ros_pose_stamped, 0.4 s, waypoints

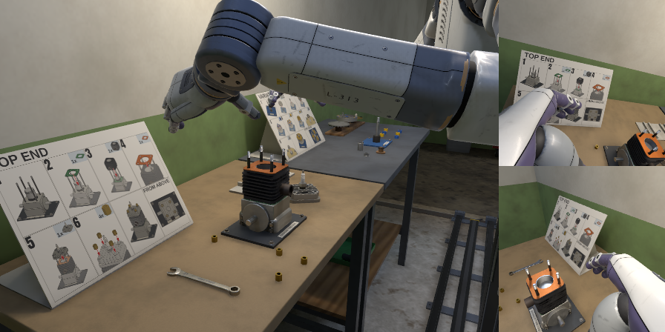R 456 -166 300, -19 60 -78, 92 39 8, 96, tips 15 -25 116, 21 116 118, 4 117 119, -13 118 115, -28 113 96. L 491 382 365, -7 -82 -57, -100 9 0, 96, tips 15 12 123, 21 -106 124, 4 -106 125, -13 -107 122, -28 -104 102. Base. Camera 269 975 469, 26 -92 -29, -96 -28 0
right_pose: {position: {x: 0.4558, y: -0.1658, z: 0.3001}, orientation: {x: -0.507, y: -0.795, z: -0.216, w: 0.255}}
right_gripper: {position: 0.0960}
right_thumb: {thumb_x: 0.0151, thumb_y: -0.0246, thumb_z: 0.1159}
right_index: {index_x: 0.0208, index_y: 0.1162, index_z: 0.1181}
right_middle: {middle_x: 0.0041, middle_y: 0.1175, middle_z: 0.1192}
right_ring: {ring_x: -0.0125, ring_y: 0.1178, ring_z: 0.1150}
right_little: {little_x: -0.0280, little_y: 0.1133, little_z: 0.0956}
left_pose: {position: {x: 0.4909, y: 0.3824, z: 0.3647}, orientation: {x: 0.598, y: -0.655, z: 0.312, w: 0.341}}
left_gripper: {position: 0.0960}
left_thumb: {thumb_x: 0.0151, thumb_y: 0.0120, thumb_z: 0.1231}
left_index: {index_x: 0.0211, index_y: -0.1057, index_z: 0.1242}
left_middle: {middle_x: 0.0040, middle_y: -0.1062, middle_z: 0.1253}
left_ring: {ring_x: -0.0125, ring_y: -0.1069, ring_z: 0.1216}
left_little: {little_x: -0.0281, little_y: -0.1044, little_z: 0.1022}
base: {forward: 0.0000, left: 0.0000, turn_left: 0.000}

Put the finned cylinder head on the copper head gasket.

right_pose: {position: {x: 0.4503, y: -0.1873, z: 0.2002}, orientation: {x: -0.507, y: -0.795, z: -0.215, w: 0.255}}
right_thumb: {thumb_x: 0.0151, thumb_y: -0.0238, thumb_z: 0.1165}
right_index: {index_x: 0.0208, index_y: 0.1145, index_z: 0.1184}
right_middle: {middle_x: 0.0041, middle_y: 0.1155, middle_z: 0.1192}
right_ring: {ring_x: -0.0126, ring_y: 0.1163, ring_z: 0.1160}
right_little: {little_x: -0.0282, little_y: 0.1125, little_z: 0.0959}
left_pose: {position: {x: 0.4908, y: 0.3821, z: 0.3647}, orientation: {x: 0.598, y: -0.655, z: 0.312, w: 0.341}}
left_thumb: {thumb_x: 0.0150, thumb_y: 0.0120, thumb_z: 0.1231}
left_index: {index_x: 0.0211, index_y: -0.1056, index_z: 0.1242}
left_middle: {middle_x: 0.0039, middle_y: -0.1062, middle_z: 0.1253}
left_ring: {ring_x: -0.0126, ring_y: -0.1069, ring_z: 0.1215}
left_little: {little_x: -0.0282, little_y: -0.1044, little_z: 0.1022}
base: {forward: -0.0001, left: -0.0002, turn_left: 0.000}
